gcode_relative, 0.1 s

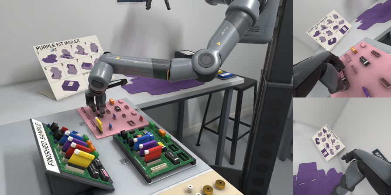R 508 -196 1239, 0 0 -100, 100 0 0, 96, tips 17 -13 122, 29 106 123, 6 107 125, -18 107 121. L 603 400 874, 2 -5 -100, -72 69 -5, 40, tips 17 -18 123, 26 -75 124, 6 -76 124, -13 -41 67. Base. Camera 159 1225 1342, 26 -88 -41, -96 -28 0

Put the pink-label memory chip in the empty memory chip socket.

T2 G91 G1 X0.0 Y0.0 Z0.0 A0.0 B0.0 C0.0 S35.3
T2 M100 (thumb) -0.1 -4.1 0.0
T2 M100 (index) -0.2 4.2 0.0
T2 M100 (middle) 0.0 4.0 0.0
